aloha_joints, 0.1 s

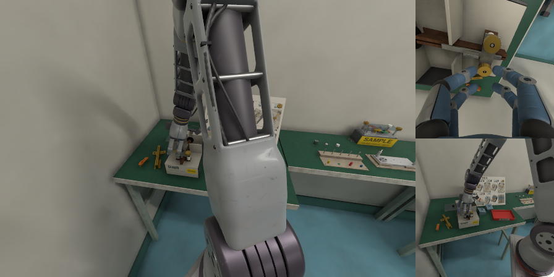R joints 32 24 121 30 34 169, 727 -194 928, 21 20 -96, -69 72 0, 27, tips 18 -21 146, 18 22 146, -18 21 146, -18 -21 146. Torso joints 403. Base. Head -50 37. Camera 270 123 1388, 51 -62 -60, -77 -64 0
[0.561, 0.422, 2.109, 0.529, 0.599, 2.947, 0.21, 0.018, -0.021, 0.146, 0.018, 0.022, 0.146, -0.018, 0.021, 0.146, -0.018, -0.021, 0.146, 0.403, 0.000, 0.000, 0.000, -0.881, 0.642]

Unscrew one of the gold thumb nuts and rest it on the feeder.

[0.557, 0.423, 2.105, 0.511, 0.602, 2.958, 0.21, 0.018, -0.021, 0.146, 0.018, 0.022, 0.146, -0.018, 0.021, 0.146, -0.018, -0.021, 0.146, 0.403, 0.000, 0.000, 0.000, -0.880, 0.642]
